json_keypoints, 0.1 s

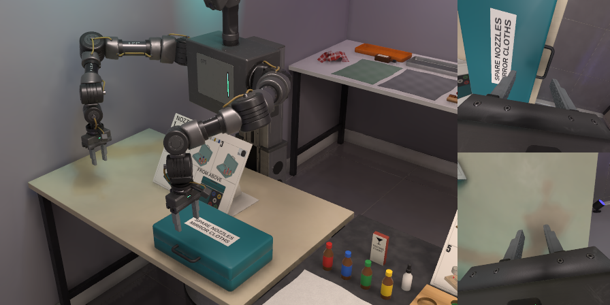R 518 -280 123, 0 0 -100, 99 12 0, 40. L 576 374 186, -8 -1 -100, 99 12 -8, 70. Base. Camera 1457 1598 1230, -58 -67 -47, -75 66 -2
{"right": {"points": [517.6, -280.4, 242.7, 488.0, -283.7, 122.7, 547.5, -276.4, 122.7]}, "left": {"points": [584.6, 375.4, 305.7, 619.9, 379.9, 182.7, 531.1, 369.0, 189.5]}, "base": [0.0, 0.0, 0.000]}

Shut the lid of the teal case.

{"right": {"points": [517.7, -280.7, 242.4, 488.1, -284.0, 122.4, 547.6, -276.8, 122.5]}, "left": {"points": [552.4, 366.4, 329.7, 590.7, 371.0, 207.6, 501.8, 360.1, 212.2]}, "base": [0.2, 0.0, 0.000]}
